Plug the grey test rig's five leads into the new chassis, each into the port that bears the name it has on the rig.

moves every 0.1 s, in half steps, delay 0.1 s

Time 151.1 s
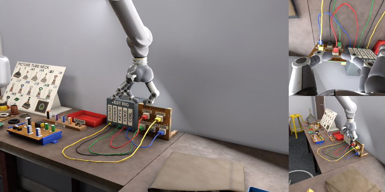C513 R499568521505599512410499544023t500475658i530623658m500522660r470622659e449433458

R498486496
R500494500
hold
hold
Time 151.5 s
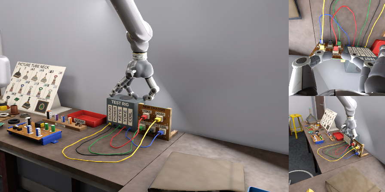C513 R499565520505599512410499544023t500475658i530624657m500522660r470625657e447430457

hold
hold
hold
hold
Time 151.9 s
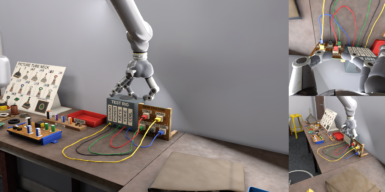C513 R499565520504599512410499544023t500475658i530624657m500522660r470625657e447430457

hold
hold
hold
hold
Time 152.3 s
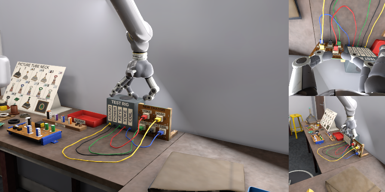C513 R499565520504599512410499544023t500475658i530624657m500522660r470625657e447430457

done
